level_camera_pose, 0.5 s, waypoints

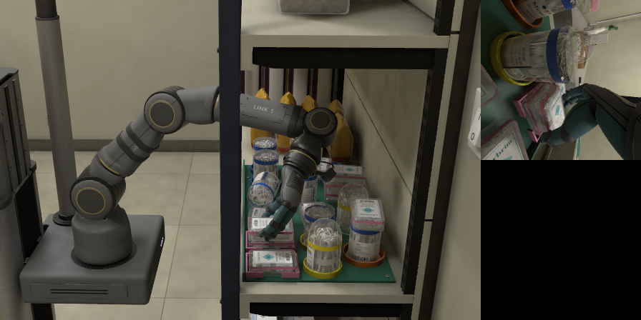R 52 588 1038, -61 79 0, 0 0 -100, 59, tips 13 3 105, 18 75 106, 4 75 105. Base. Camera 631, 0 40 92, 100 0 0
R513647509439579500500500400059t500500500i500500500m500500500 B500500500

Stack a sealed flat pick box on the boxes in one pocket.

R513639513468595499495498400069t500496500i500504500m500504500
